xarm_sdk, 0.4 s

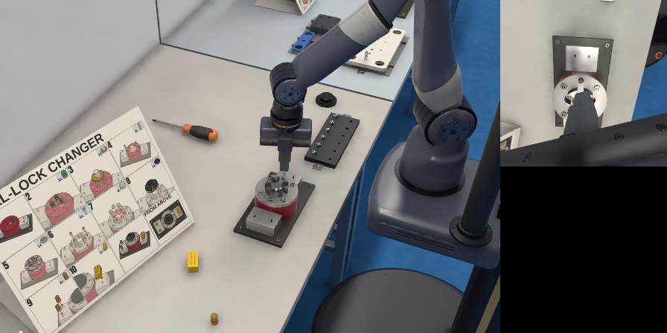R 367 168 119, 0 -1 -100, -94 -33 1, 0. Base. Camera 5 1190 1069, 30 -69 -66, -91 -40 0
arm.set_servo_cartesian([366.9, 167.7, 119.3, 179.6, -0.6, -70.4])
arm.set_gripper_position(0)
base.move(0.0, 0.0, 0.0)

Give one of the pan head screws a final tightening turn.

arm.set_servo_cartesian([384.8, 167.8, 113.5, 180.0, -0.4, -53.0])
base.move(-0.1, 0.1, 0.0)
